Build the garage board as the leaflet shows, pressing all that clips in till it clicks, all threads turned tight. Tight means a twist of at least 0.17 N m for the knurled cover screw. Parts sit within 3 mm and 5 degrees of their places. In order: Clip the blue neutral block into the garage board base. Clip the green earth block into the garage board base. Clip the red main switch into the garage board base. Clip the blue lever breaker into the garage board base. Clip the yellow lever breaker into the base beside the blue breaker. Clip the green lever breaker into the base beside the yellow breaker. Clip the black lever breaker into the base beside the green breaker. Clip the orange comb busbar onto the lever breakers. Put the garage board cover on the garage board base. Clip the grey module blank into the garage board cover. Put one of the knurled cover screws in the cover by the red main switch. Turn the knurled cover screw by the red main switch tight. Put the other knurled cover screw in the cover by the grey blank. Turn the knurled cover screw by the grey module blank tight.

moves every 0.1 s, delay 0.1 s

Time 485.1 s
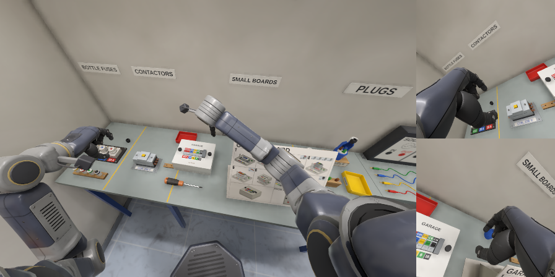C547 R510610364502600507534493594020t515522624i515571625m506543574r490540566l479539560e564601313 L416595328500592539500539408032t515485625i515422626m507456574r490460566l478461559e418626251

hold
hold
hold
hold
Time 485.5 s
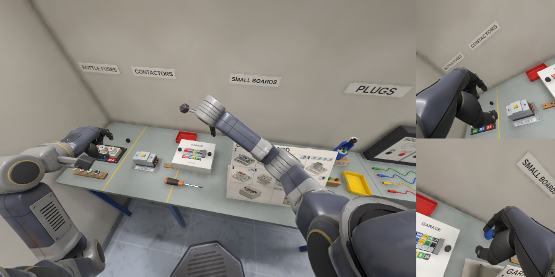C547 R510610364502600507534493594020t515522624i515571625m506543574r490540566l479539560e564601313 L416595328500592539500539408032t515485625i515422626m507456574r490460566l478461559e418626251

hold
hold
hold
hold
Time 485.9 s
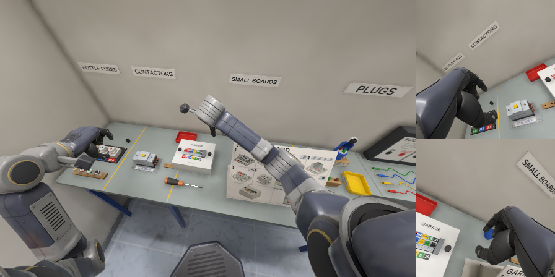C547 R510610364502600507534493594020t515522624i515571625m506543574r490540566l479539560e564601313 L416595328500592539500539408032t515485625i515422626m507456574r490460566l478461559e418626251

done
